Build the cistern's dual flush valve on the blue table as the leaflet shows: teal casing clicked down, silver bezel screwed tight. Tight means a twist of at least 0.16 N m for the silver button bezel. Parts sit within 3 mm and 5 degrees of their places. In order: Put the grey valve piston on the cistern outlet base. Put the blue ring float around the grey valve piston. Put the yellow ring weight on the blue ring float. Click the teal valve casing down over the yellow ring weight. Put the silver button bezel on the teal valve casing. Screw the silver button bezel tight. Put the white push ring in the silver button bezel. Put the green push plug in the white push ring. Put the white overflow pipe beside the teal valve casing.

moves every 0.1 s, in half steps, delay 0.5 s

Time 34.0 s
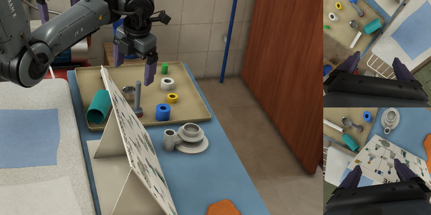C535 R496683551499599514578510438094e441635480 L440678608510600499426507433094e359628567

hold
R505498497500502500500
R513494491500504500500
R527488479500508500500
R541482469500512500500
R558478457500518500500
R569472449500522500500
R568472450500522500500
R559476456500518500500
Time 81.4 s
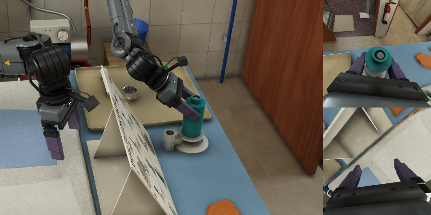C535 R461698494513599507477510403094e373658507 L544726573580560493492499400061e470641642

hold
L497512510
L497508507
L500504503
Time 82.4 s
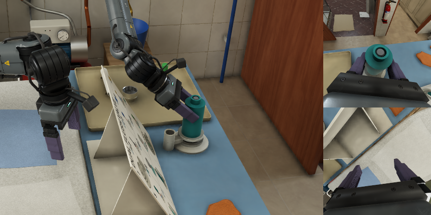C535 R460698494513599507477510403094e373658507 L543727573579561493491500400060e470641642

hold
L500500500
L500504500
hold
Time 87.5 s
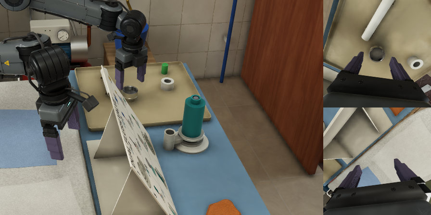C535 R460698494513599507477510403094e373658507 L492741625500600500577500564076e406662621

L500504500
L500500500500500500460
L500500500500500500490
L500502500500500500490
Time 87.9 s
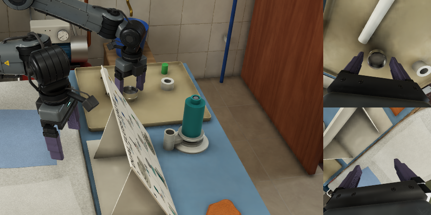C535 R460698494513599507477510403094e373658507 L492749625500600500577500564076e408662624

L500502500500500500490
hold
hold
hold
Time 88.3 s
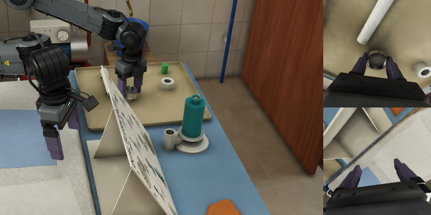C535 R460698494513599507477510403094e373658507 L492749625500600500577500564053e408663624

hold
L500490500500498500500
L502476496500496500500
L511460488500490500500
L523446477500484500500
L537438462500478500500
L547438448500472500500
L555440439501468502500
L562440435501466502500
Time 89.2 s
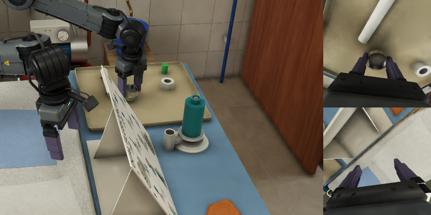C535 R460698494513599507477510403094e373658507 L493746625500600500575500566053e407663622

L563442434500466500500
L562444432500466500500
L561444433500468500500
L562442435499468498500
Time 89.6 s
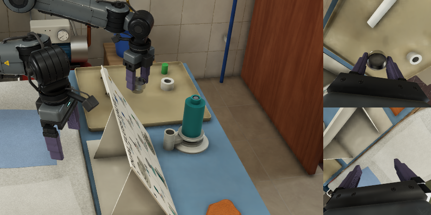C535 R460698494513599507477510403094e373658507 L503731614500600500559500581053e414663619

L563442434500466500500
L563442434500466500500
L562444435499468498500
L559448434499468498500
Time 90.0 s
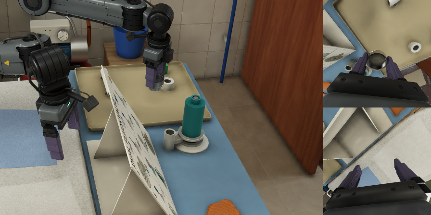C535 R460698494513599507477510403094e373658507 L517718599500600501536500593053e428663616

L550466443500468500500
L544488455500470500500
L528514471500474500500
L515528482499482498500
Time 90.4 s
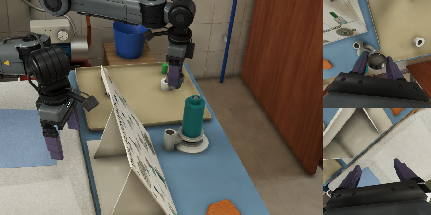C535 R460698494513599507477510403094e373658507 L529707586500600500514500599053e445659611

L506528491499490498500
L502522499500494500500
hold
L500502500
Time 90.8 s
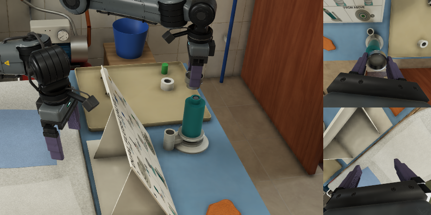C535 R460698494513599507477510403094e373658507 L540702575500600501490499600053e456653605

hold
hold
hold
L500502500
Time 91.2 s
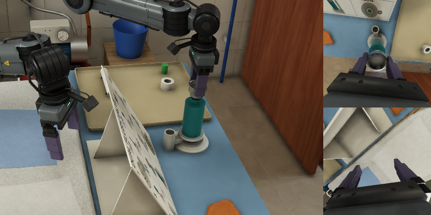C535 R460698494513599507477510403094e373658507 L541707574500600500482500598053e457653604

L498506501
L497508500
L499510498
L500510500
L500510500
L500510500
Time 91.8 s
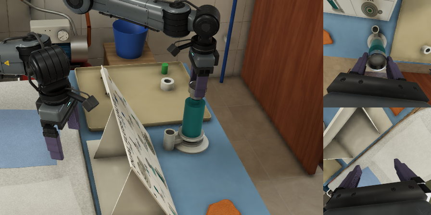C535 R460698494513599507477510403094e373658507 L541708574500600500482500598053e456653604

L500510500
L500506500
hold
hold
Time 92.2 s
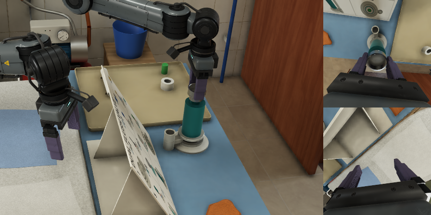C535 R460698494513599507477510403094e373658507 L541710574500600500482500598053e456653603

L499504498500500500500
L497506500500508500500
L497506500500546500500
L497506500500586500500
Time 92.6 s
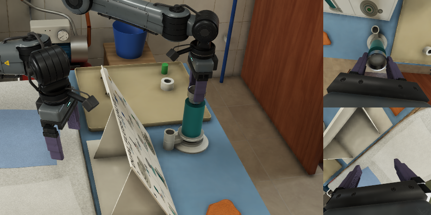C535 R460698494513599507477510403094e373658507 L541711574500600500482500598053e456653603

L497508500500602500500
L499508498500606500500
L497508500500608500500
L497508500500608500500
L496508498500608500500
